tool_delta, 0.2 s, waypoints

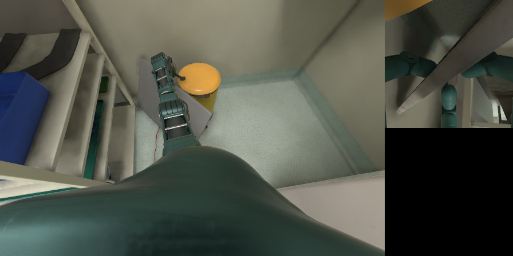R -176 628 630, -39 89 24, -69 -11 -71, 28, tips 0 -23 135, 19 11 136, -19 11 136. Base. Head 8 63. Camera 960, 0 89 45, 100 0 0

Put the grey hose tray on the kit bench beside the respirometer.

R500500500500500500495t500502500i496498498m504498498 B500500500
